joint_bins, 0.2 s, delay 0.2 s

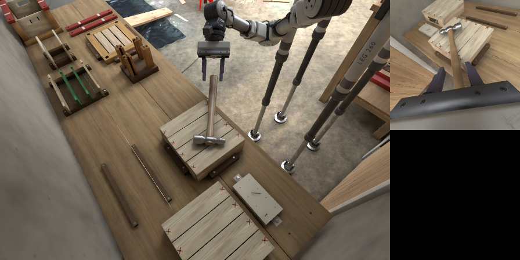R joints 118 40 -80 135 -90 87 -36, 574 -121 136, 53 59 -61, 75 -66 0, 48. Torso joints 655. Base. Camera 932 329 686, -27 -47 -84, -81 59 -7

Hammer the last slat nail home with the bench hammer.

135 111 115 126 111 134 119 112 128 128 128 128
